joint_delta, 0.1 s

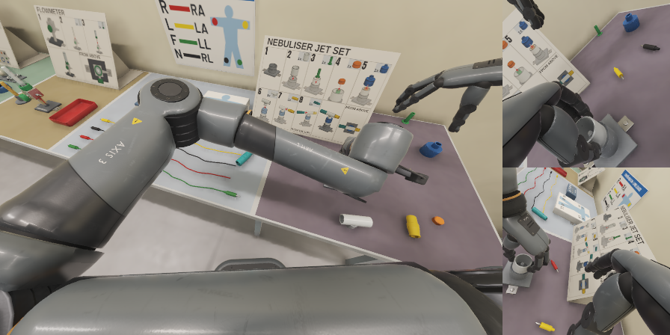R joints 2 70 37 112 101 -100 -24, 441 -442 216, 0 -1 -100, 71 71 -1, 96, tips 17 -13 122, 29 106 123, 6 107 125, -18 107 121. L joints 95 4 -84 98 50 -76 91, 390 -297 73, 2 0 -100, -86 51 -2, 34, tips 17 -20 123, 26 -70 125, 6 -71 125, -14 -43 56. Torso joints 518. Base. Camera 122 -3 482, 57 -2 -82, -4 -100 0

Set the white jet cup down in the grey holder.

Rt500500500i500500500 L496498495498495504502485t502484497i499509498m500508498r500500500 B500500500
